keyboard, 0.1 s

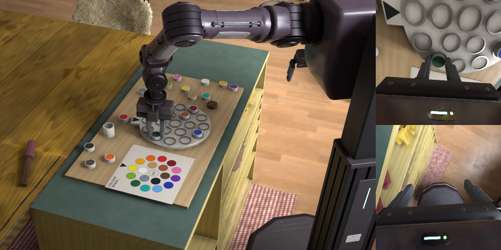R 437 1014 1629, -6 96 27, 98 1 20, 110. L -86 1057 1341, 0 100 0, 99 0 -16, 30. Base. Camera 1100, 1 61 80, 100 -2 0

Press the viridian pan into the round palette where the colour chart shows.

L> z12
